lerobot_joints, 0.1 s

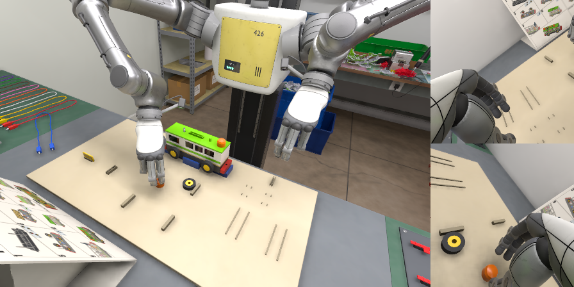R joints 102 46 -110 102 -115 32 -119, 601 -36 59, 0 0 -100, 82 58 0, 37, tips 14 25 134, 25 77 136, 7 77 135, -11 44 71. L joints 134 81 -134 135 -114 48 -95, 473 257 185, 0 0 -100, -100 0 0, 33, tips 14 -26 134, 26 -75 135, 7 -75 135, -11 -44 71. Torso joints 650. Base. Camera 943 293 505, -73 -35 -59, -47 88 6
{"right_j1.pos": 101.6, "right_j2.pos": 45.8, "right_j3.pos": -109.7, "right_j4.pos": 101.9, "right_j5.pos": -114.5, "right_j6.pos": 31.5, "right_j7.pos": -119.0, "right_grip.pos": 35, "right_thumb_x.pos": 14.3, "right_thumb_y.pos": 24.5, "right_thumb_z.pos": 134.0, "right_index_x.pos": 25.4, "right_index_y.pos": 77.1, "right_index_z.pos": 135.6, "right_middle_x.pos": 6.8, "right_middle_y.pos": 77.4, "right_middle_z.pos": 135.2, "right_ring_x.pos": -10.6, "right_ring_y.pos": 43.5, "right_ring_z.pos": 71.3, "left_j1.pos": 134.3, "left_j2.pos": 81.4, "left_j3.pos": -134.2, "left_j4.pos": 134.8, "left_j5.pos": -113.7, "left_j6.pos": 48.0, "left_j7.pos": -95.2, "left_grip.pos": 32, "left_thumb_x.pos": 14.5, "left_thumb_y.pos": -25.6, "left_thumb_z.pos": 134.1, "left_index_x.pos": 25.9, "left_index_y.pos": -75.1, "left_index_z.pos": 135.3, "left_middle_x.pos": 6.6, "left_middle_y.pos": -75.1, "left_middle_z.pos": 135.5, "left_ring_x.pos": -10.7, "left_ring_y.pos": -43.6, "left_ring_z.pos": 71.0, "t1.pos": 650.2, "forward.pos": 0.0, "left.pos": 0.0, "turn_left.pos": 0.0}

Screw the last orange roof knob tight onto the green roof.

{"right_j1.pos": 100.8, "right_j2.pos": 45.4, "right_j3.pos": -109.5, "right_j4.pos": 101.6, "right_j5.pos": -115.6, "right_j6.pos": 31.6, "right_j7.pos": -118.3, "right_grip.pos": 35, "right_thumb_x.pos": 14.1, "right_thumb_y.pos": 24.2, "right_thumb_z.pos": 134.0, "right_index_x.pos": 25.4, "right_index_y.pos": 76.8, "right_index_z.pos": 135.2, "right_middle_x.pos": 6.8, "right_middle_y.pos": 77.6, "right_middle_z.pos": 135.3, "right_ring_x.pos": -10.6, "right_ring_y.pos": 43.5, "right_ring_z.pos": 71.6, "left_j1.pos": 134.3, "left_j2.pos": 81.4, "left_j3.pos": -134.2, "left_j4.pos": 134.8, "left_j5.pos": -113.6, "left_j6.pos": 48.0, "left_j7.pos": -95.2, "left_grip.pos": 32, "left_thumb_x.pos": 14.6, "left_thumb_y.pos": -25.5, "left_thumb_z.pos": 134.1, "left_index_x.pos": 25.9, "left_index_y.pos": -75.2, "left_index_z.pos": 135.3, "left_middle_x.pos": 6.6, "left_middle_y.pos": -75.8, "left_middle_z.pos": 135.4, "left_ring_x.pos": -11.2, "left_ring_y.pos": -43.4, "left_ring_z.pos": 70.7, "t1.pos": 650.1, "forward.pos": 0.0, "left.pos": 0.1, "turn_left.pos": 0.0}
